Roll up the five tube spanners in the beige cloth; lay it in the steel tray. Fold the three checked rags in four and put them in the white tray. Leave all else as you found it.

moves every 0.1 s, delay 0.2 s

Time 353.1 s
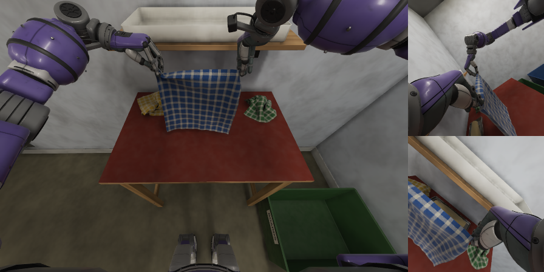C554 R531559359507600500495500600000t514542624i521550625m503547625r487547621e593517293 L461559360548588500412548500000t514451623i526454624m504449627r487453622e407544293 E500554

R501516483498500498500 L499516483
R500513480 L499513479
R500511478498500500500 L500512477
R500509477498500500500 L500510477
R500509477498500500500e507500494 L500509477
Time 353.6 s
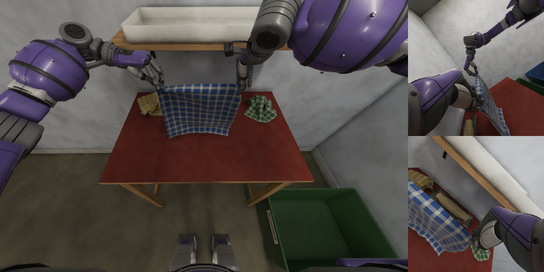C554 R531568351510599498496502600000t514542624i521550625m503547625r487547621e594520292 L460568352548588500412548501000t514451623i526454624m504449627r487453622e402550287 E500554

R500510478498500500500 L500510477500499500500
R500511478498500500500 L500511478e483503479
R500514479497500500500 L500513479499498500500
R500514480497500500500 L500514479499497499500
R500514481497500500500 L500514480500497499500
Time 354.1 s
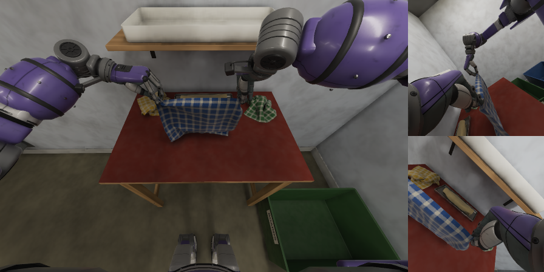C554 R531573339510599495496505600000t514542624i521550625m503547625r487547621e598522289 L460573340548588501412548500000t514451623i526454624m504449627r487453622e394554276 E500554

R500515481 L499515480500497500500
R500516481498500499500 L499516480500497500500
R500516482497500499500 L500517482500497500500
R500518483497500500500e502505498 L500518483
R500520484498500500500 L500519484500498500500
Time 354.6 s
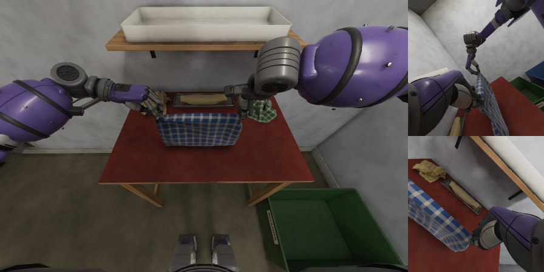C554 R531581329511599491496509599000t514542624i521550625m503547625r487547621e600525288 L460581329548588503412548495000t514451623i526453624m504449627r487453622e386555265 E500554

R500519485498500500500 L500519484500498500500
R499519484498500500500 L500519484500498500500
R500519484498500500500 L499519484
R500520485498500500500 L499520484500498500500
R500520486 L500520485
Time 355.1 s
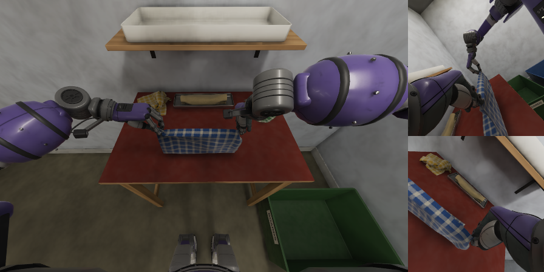C554 R531590321511599488496513599000t514542624i521550626m503547625r487547621e601530287 L460590322548588505413548492000t514451623i526453624m504449627r487453622e383556256 E500554

R500520486499500500500 L500520486e497499490
R500521486 L500521486e498500492
R500520488 L500520487e499502492
R500518489 L500518490e500503494
R500512492 L500512493
